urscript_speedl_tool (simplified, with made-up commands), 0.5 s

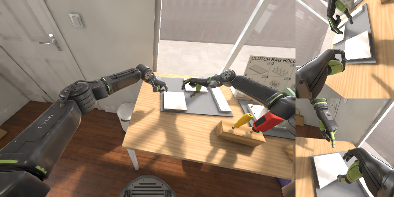R 253 480 502, -31 95 3, -60 -22 77, 56, tips 15 11 125, 23 82 125, 6 82 125, -10 40 66, -21 39 59. L 62 498 517, -8 98 16, -90 -1 -44, 0, tips 32 -78 94, 29 -110 121, 5 -40 64, -10 -37 59, -22 -37 55. Base. Head 0 47. Camera 607, 0 74 68, 100 0 0

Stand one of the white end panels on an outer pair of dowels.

right: speedl(in_tool([-0.069, 0.011, 0.075, -0.09, 0.11, -0.16]), a=5)
right: rq_move(105)
right: set_thumb([0.000, 0.000, 0.000])
right: set_index([0.000, 0.000, 0.000])
right: set_middle([0.000, 0.000, 0.000])
right: set_ring([0.000, 0.000, 0.000])
right: set_little([0.000, 0.000, 0.000])
left: speedl(in_tool([0.019, 0.044, 0.080, 0.00, 0.33, -0.14]), a=5)
left: rq_move(255)
left: set_thumb([0.000, 0.000, 0.000])
left: set_index([0.000, 0.000, 0.000])
left: set_middle([0.000, 0.000, 0.000])
left: set_ring([0.000, 0.000, 0.000])
left: set_little([0.000, 0.000, 0.000])
set_base([0.000, 0.000, 0.000])
set_head([0.00, 0.00])
